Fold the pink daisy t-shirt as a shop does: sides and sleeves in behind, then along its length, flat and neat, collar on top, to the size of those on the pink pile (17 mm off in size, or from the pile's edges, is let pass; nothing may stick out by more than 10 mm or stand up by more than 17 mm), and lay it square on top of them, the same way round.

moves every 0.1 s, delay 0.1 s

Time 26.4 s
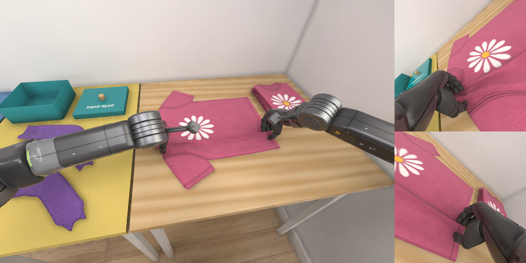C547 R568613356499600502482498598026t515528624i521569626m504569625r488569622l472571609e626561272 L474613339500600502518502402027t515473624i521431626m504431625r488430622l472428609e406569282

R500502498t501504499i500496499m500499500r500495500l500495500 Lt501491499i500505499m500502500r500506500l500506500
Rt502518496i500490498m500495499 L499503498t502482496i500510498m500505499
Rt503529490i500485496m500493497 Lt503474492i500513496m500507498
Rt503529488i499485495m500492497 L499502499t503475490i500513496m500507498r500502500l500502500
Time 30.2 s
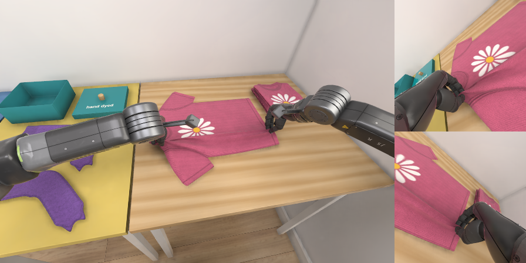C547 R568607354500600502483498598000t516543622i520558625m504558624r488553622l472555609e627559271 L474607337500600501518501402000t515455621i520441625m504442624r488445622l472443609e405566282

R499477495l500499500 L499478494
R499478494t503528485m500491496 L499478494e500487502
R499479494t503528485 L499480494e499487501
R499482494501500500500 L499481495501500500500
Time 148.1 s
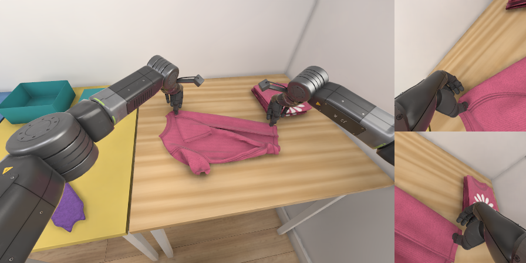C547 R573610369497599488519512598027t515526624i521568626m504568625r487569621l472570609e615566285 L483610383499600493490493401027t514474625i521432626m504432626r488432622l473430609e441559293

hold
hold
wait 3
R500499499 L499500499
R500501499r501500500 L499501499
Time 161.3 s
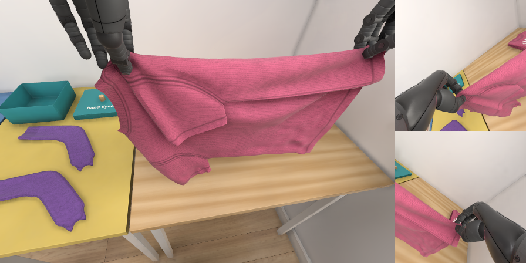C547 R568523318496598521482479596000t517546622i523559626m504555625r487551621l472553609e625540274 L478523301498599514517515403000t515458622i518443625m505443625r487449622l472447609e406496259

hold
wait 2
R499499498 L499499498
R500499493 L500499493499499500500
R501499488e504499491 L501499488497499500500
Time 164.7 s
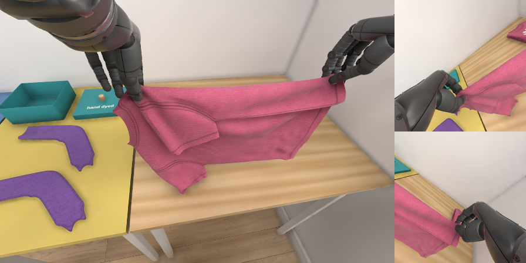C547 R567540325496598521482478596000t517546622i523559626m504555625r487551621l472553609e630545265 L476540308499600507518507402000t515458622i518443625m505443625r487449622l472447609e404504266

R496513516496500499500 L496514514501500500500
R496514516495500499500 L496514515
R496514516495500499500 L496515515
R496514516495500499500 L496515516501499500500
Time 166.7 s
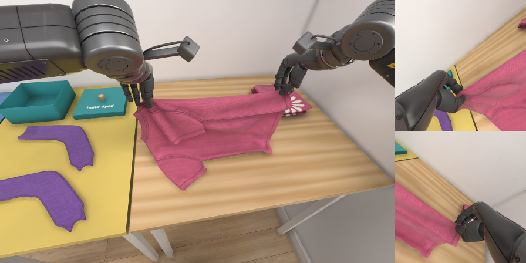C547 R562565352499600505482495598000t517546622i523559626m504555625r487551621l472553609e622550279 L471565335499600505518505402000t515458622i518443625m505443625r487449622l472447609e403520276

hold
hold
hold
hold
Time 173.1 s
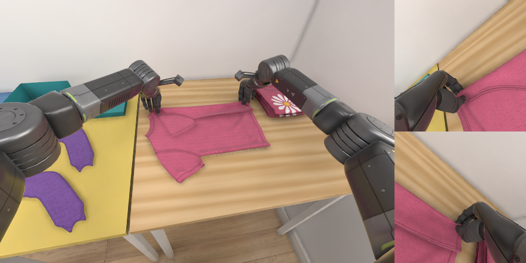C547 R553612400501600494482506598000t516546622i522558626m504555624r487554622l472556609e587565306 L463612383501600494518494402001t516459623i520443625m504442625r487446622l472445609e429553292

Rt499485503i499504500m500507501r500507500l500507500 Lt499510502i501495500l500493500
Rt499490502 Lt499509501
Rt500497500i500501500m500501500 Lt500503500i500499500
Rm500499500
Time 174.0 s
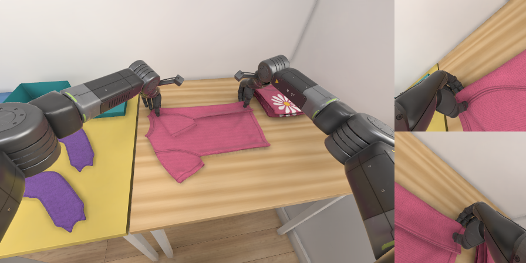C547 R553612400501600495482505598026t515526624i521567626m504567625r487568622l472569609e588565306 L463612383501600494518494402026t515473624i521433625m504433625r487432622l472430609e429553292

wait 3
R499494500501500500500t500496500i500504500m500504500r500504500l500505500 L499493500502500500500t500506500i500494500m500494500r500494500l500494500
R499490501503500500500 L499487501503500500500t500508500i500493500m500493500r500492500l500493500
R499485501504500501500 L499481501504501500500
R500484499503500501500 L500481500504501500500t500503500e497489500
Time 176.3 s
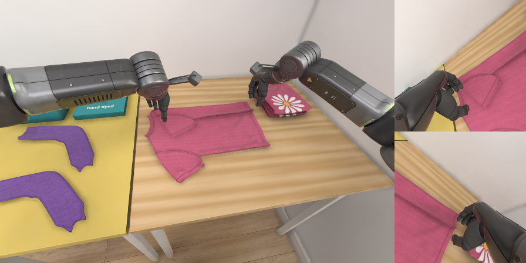C547 R557593380500600500482500598035t515522624i521572626m504572625r487572622l472575609e609560293 L475593356500600501518501402041t515481624i521425625m504425625r487424622l472423609e414536286

R504501474 L512501468e500494499
R504501475 L513501468e502496500
R504502475 L512502469
R503503475 L512502469
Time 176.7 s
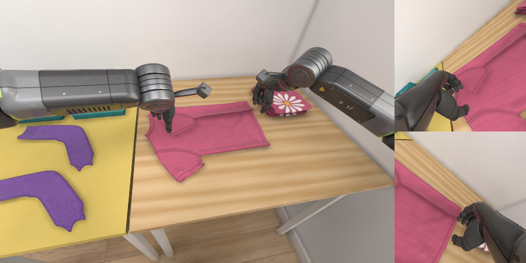C547 R559594370500600500482500598035t515522624i521572626m504572625r487572622l472575609e615560287 L480593344500600501518501402041t515481624i521425625m504425625r487424622l472423609e413534285

R503504476 L511502470
R503503477 L511503471
R504503477 L510503473
R503504478 L510503474e507497502
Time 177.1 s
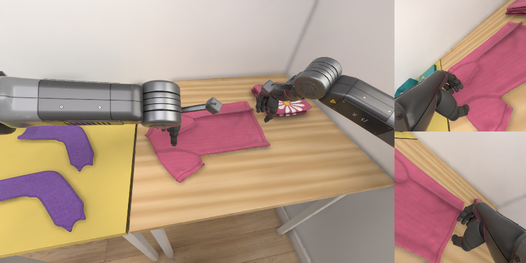C547 R560596361500600500482500598035t515522624i521572626m504572625r487572622l472575609e620559281 L485594333500600501518501402041t515481624i521425625m504425625r487424622l472423609e414533286

R503505480 L509502475
R502504481 L509502477
R503504483 L507503479
R501503485 L506503482
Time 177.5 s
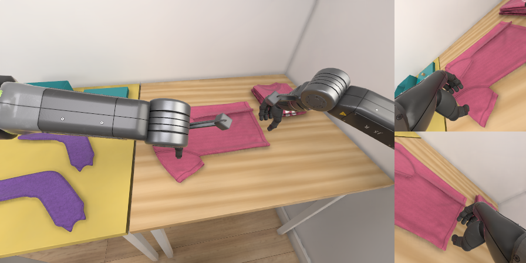C547 R562598353500600500482500598035t515522624i521572626m504572625r487572622l472575609e624559276 L489596324500600501518501402041t515481624i521425625m504425625r487424622l472423609e416533287

R501502490 L503501488
hold
L500499498
hold
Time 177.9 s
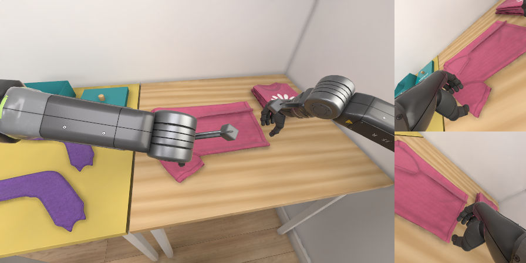C547 R562599350500600500482500598035t515522624i521572626m504572625r487572622l472575609e626558273 L491597319500600501518501402041t515481624i521425625m504425625r487424622l472423609e417533287

hold
R500501497501500500500t500502500i500499500m500499500r500497500l500496500 L499503499
R500504495503500500500t501510498i500495499m500497499 L499506499
R501507493504500500500t500502500i500497500m500498500l500498500 L500511499
R501508492505500501500t500506499i500496499m500498499l500499500 L500512499501500500500
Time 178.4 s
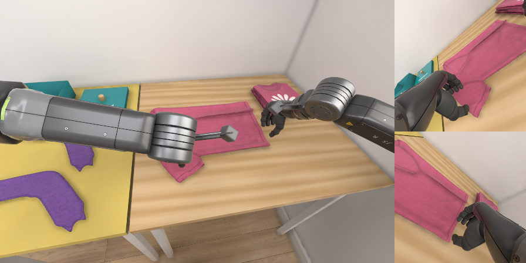C547 R563600349500600501482499598030t515525624i521570625m504571625r487570622l472572609e626558272 L491598319500600500518500402041t515481624i521425625m504425625r487424622l472423609e417534287

R501510492504500501500t501514496i500492498m500496499 L500515499e505507503
R501512493504500501500t500501500i500499500m500499500 L499515498e503506502
R500513495t499494502i500503501 L499516499
R500513496t499490503 L499516499
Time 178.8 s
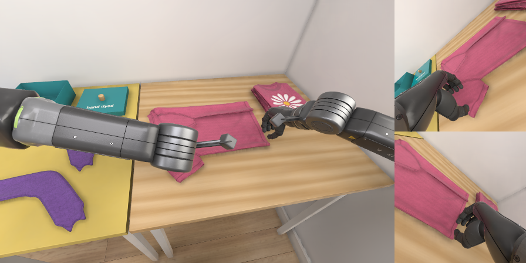C547 R563604347499600507482493598015t516535622i521563624m504567624r487569622l472571609e629558268 L491604319500600501518501402041t515481624i521425625m504425625r487424622l472423609e418537288

R499514497501500500500 L499516499
R499513498 L499514499
R499511499 L499511499
R499508499 L500509499
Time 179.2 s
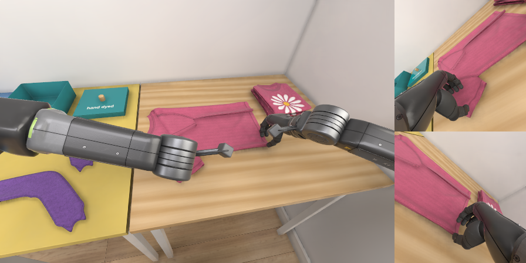C547 R563610346498600509482491598027t515526625i521568625m504568625r487569622l472571609e629559267 L491610319500600501518501402041t515481624i521425625m504425625r487424622l472423609e419541289

R500505499 L499505499
hold
L499499499
R499498499
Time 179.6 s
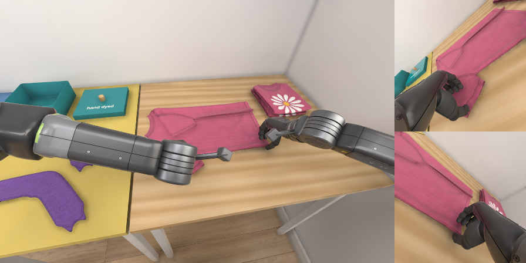C547 R563613346498600509482491598027t515526625i521568625m504568625r487569622l472571609e629560267 L491613319500600501518501402041t515481624i521425625m504425625r487424622l472423609e419543289

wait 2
R499500500 L499501499
R499502500 L499502499
R499503499 L499503499
R499503499 L500503499
L500503499
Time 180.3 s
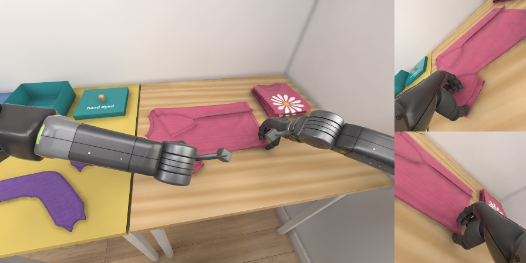C547 R563614346498600509482491598027t515526624i521568625m504568625r487569622l472571609e629560267 L491614319500600501518501402041t515481624i521425625m504425625r487424622l472423609e419543290

L499504499
R500502499 L499503500
Rt501499500
L499502499
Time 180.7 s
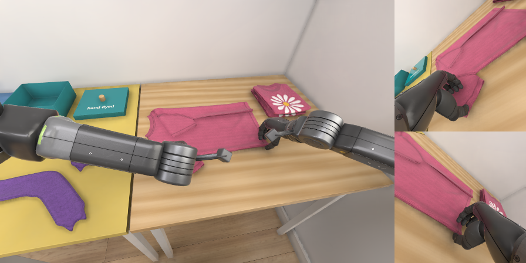C547 R563614347498600509482491598027t514526624i521568625m504568625r487569622l472571609e629561268 L491614320500600501518501402041t515481624i521425625m504425625r487424622l472423609e419544290

Rt501498500 L499502499t501500501
hold
Lt501501501i500499501
L499502499m499499500
Rt501498501
hold
L499502499
Li499499499
Lt502501500m501500500
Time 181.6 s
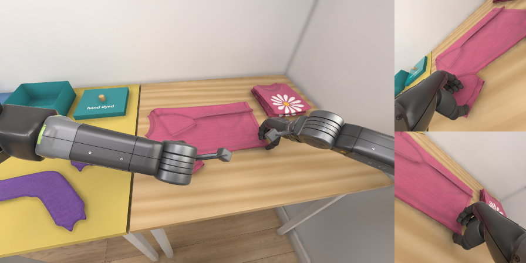C547 R563614346498600509482491598027t515526624i521568625m504568625r487569622l472571609e629560267 L491614319500600501518501402041t514481625i521425626m503424625r487424622l472423609e419544290

hold
R499502499499500499500
R499502500497500499500t501497501 Li501501500
R499502500496500499500
hold
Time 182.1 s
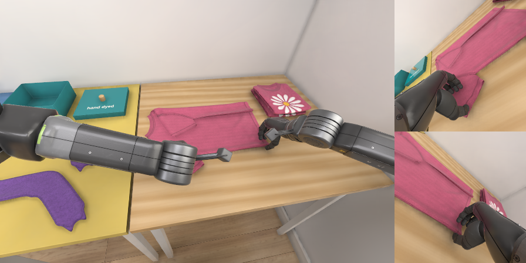C547 R563614347499600507482493598028t515526624i521568625m504568625r487569622l472571609e628561268 L491614319500600501518501402042t515481624i520424625m504424625r487424622l472423609e419544290

R500502499498500500500 L499502499t502501500
Lm500501501
hold
Rt500501500i500498500m500498500r500497500l500498500 Lt501498500i500502500m500502500r500503500l500502500
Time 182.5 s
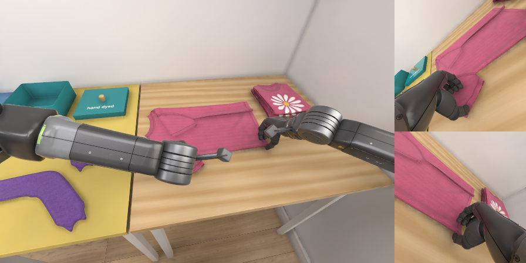C547 R563614347499600504482496598028t515525625i521568625m504568625r487569622l472571609e628561269 L491614319500600501518501402041t515482624i521425625m504425625r487424622l472423609e419544290

R499502498t500505499m500499500r500494500l500494500 L499502500t501493499i500503500r500506500l500505500
Rt501513497i500494499m500498500 Lt502480496i500509499m500505499l500505500
Rt502524493i499489497m500495499r500496500 L499502501t503468491i499515497m500509498r500504500l500504500
Rt504532486i499484494m500491497l501498500 L499502501t503469489i499517496m500510497r500504500l500504500
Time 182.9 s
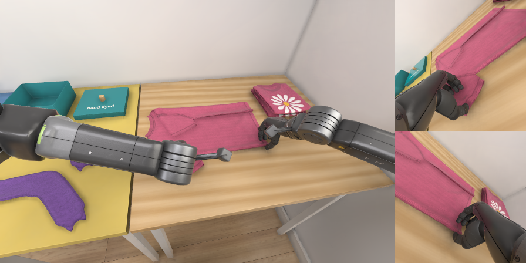C547 R563614346499600504482496598022t515530624i521566625m504567625r487564622l472566609e628561269 L491614320500600501518501402032t516475623i521429625m504427625r487429622l472427609e419544290

Rt503525488i499486495m500492497r500497500l501498500 L499501501t502479492i499514496m500510498r500505500l500505500
R500501498t502516492m500494498l500497500 L499500500t500493498i500509498r500507500l500507500
Rt502513494m500496499r500497500 Lt500499501i500506499m500503501
Rt502511496i500489497m500497500l500497500 Lt499503503i500504500m500501501r500505500l501505500
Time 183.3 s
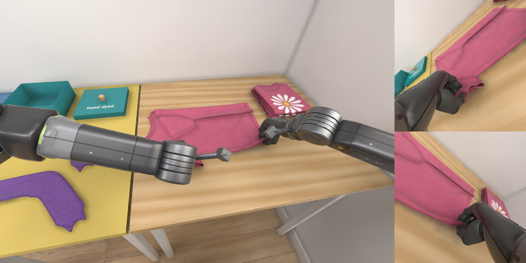C547 R563614346499600504482496598000t516547618i520560623m504560623r487562622l473564609e628561268 L491614320500600501518501402000t517453617i520438623m504438623r487434622l472432609e419544290

Rt501507498i500490498r500497500 L499501500t499506503i500503500r500504500l501504500
Rt501503500i500493499m500499501l500498500 Lt499507503i500501500r500504500l500504500
Rt500499501i500494499r500497500l500498500 Lt499506502m500500501
Rt500497502i500496499l500497500 Lt499506502i500499501
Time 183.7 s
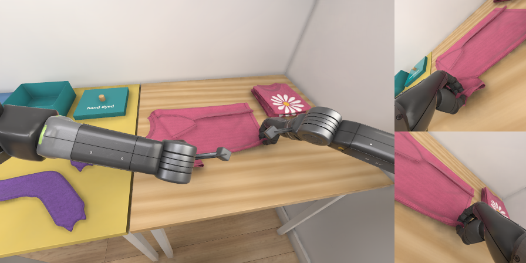C547 R563614346499600504482496598000t516546620i520560625m504559624r487558622l472560609e628561269 L491614321500600502518502402003t516458621i520441624m504439624r487441622l473439609e419544290

Rt500496502i500497499 Lt499505502i500498501m500499501
Rt500495502i500499500m500501501r500499500 Lt499505502
Rt500496501 Lr500501500l500501500
Rt500496501
Rt500497501 Lt500504501
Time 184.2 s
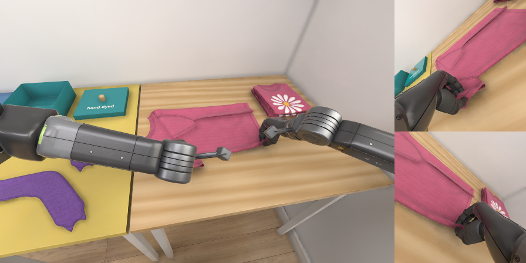C547 R563614347499600504482495598003t516540623i521558625m504558624r487556622l472557609e628561269 L491614321500600501518501402008t516463623i520440624m504440624r487442622l472440609e419544290

Rt500497501i500501500r500499500
hold
Rm500502501
Rt500501500i500500501m500501501 Lt500502501i500499501m500500501
Rt500505498i500497499m501500500 Lt500497499i500502500m500501500
Rt501511496i500494498m500498499 L499501499t501491497i500505499m500503500
Rt501511496i500494498l500499500 Lt501489496i500506498m500503499r500501500l500501500
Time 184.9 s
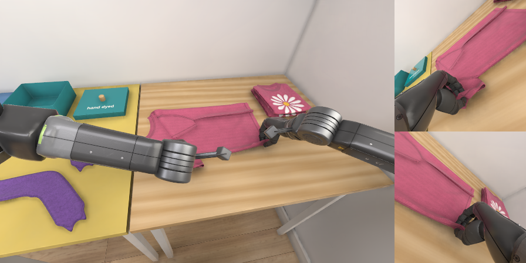C547 R563614347499600504482495598004t515539623i521558625m504558624r487555622l472557609e628561269 L491614321500600501518501402007t516463623i520440625m504440625r487443622l472441609e419544290

Rt501511496i500494498 Lt501490496i500506498m500503499
R499501498t502512496i500493498m500498500 Lt501490496i500507498m500503499r500501500l500501500
hold
Rt502512495m500497499 L499501498r500501500
R499501499i499492497r500499500l500499500 Lt501489496m500502499l500501500
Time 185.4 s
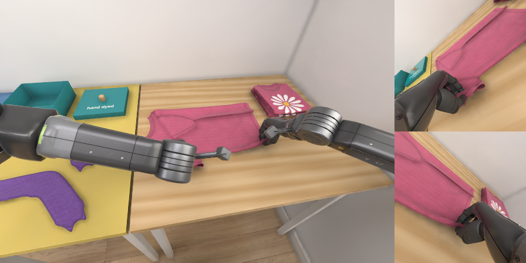C547 R563614346499600504482496598000t516543622i521557624m504557624r487555622l472556609e628561269 L491614321500600502518502402000t516457621i521442624m504443624r487444622l472442609e419544290

Rt502512495 Li500508497r500501500
Lr500501500
Lm500503500l500501500
Ri500491497
Lr500501500
Lt501489496i499509497
Ll501501500
R499500499 L499499499
R499498499499500499500 L499496500t501488495m500503499r500501500
R499495500 L499491502i499510497
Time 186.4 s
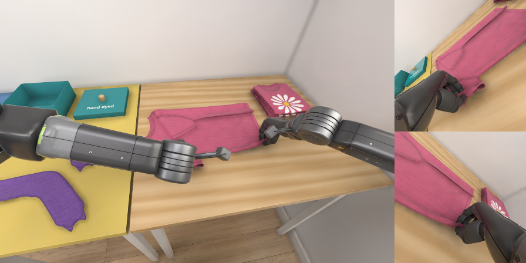C547 R563614347499600504482496598000t516543622i521557624m504556624r487554622l472555609e628561269 L491614321500600501518501402000t516457622i521442625m504444624r487446622l473445609e419544290

R499492501t501513495 L499487503
R499490502499501499500m501497500 L498485504
R499490503 L498485505m500503499l500501500
R499491504498500500500r500499500 L498485508499500500500t501487495r500501500
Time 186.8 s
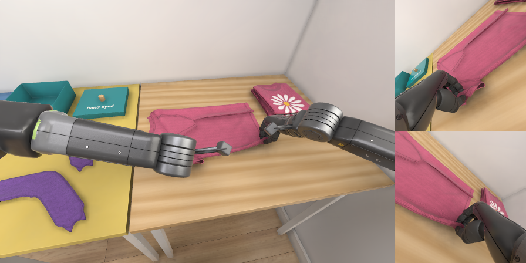C547 R563612347500600503482497598000t516544622i521557625m504556624r487554622l472555609e627561269 L490610322500600501518501402000t516457622i520442625m504445624r487447622l473445609e418542289

R499492504i499490497l500499500 L498486509498500500500i500511497
R499493504498500500500 L498488509
R499494503m500497499 L498491507498500500500i500511496m501504498l500501500
R499496502499500499500t502514494r500499500 L498494504t501486495i499511496r500501500
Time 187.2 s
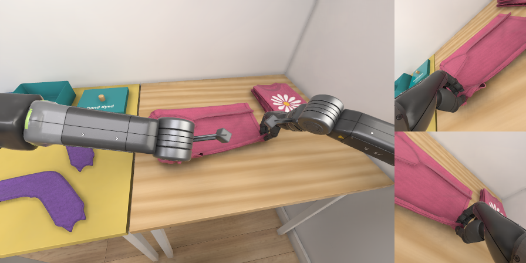C547 R563610349500600501482499598000t516543622i521557625m505556624r487553622l472555609e626561271 L490605325500600499518499402000t516457622i521442626m504445624r487448622l473446609e417539288

Ri499490496
Rl500499500 L499498500t501486494
Lt501486494i499512496l500501500
Lm500505498
hold
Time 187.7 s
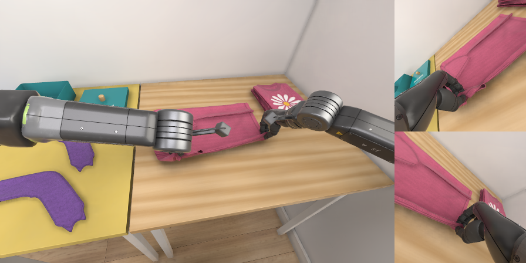C547 R563609349501600500482501598000t515543622i520557625m504555624r487552622l472554609e626561272 L490604326500600498518498402000t516457623i521442626m504445625r487449622l473447609e417539288

R499498500 L499498500r500501500
R499496501 L499495502500500499500
R499495502 L499493504t501485494
R499494502499500500500 L498491505
R498494503 L498491506
